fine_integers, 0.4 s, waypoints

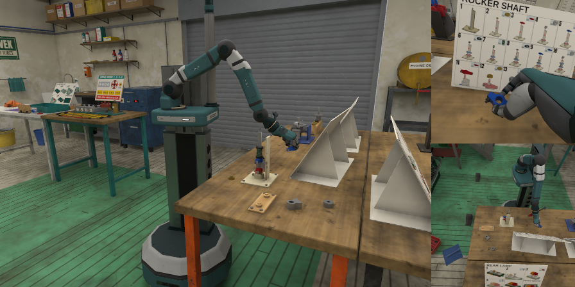R 8 623 70, -44 29 -85, 55 83 0, 12, tips 15 26 124, 16 63 125, 6 44 64. Base. Camera 1447 654 471, -92 -28 -26, -29 96 -2
819,62337,6990,-7522,-24873,-2130,1204,1495,2639,12404,1570,6268,12501,646,4418,6389,0,0,0

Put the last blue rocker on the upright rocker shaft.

7862,58500,12447,-8966,-24462,-2565,0,1643,4511,11885,1843,4475,11882,642,4410,6385,-22,0,-3
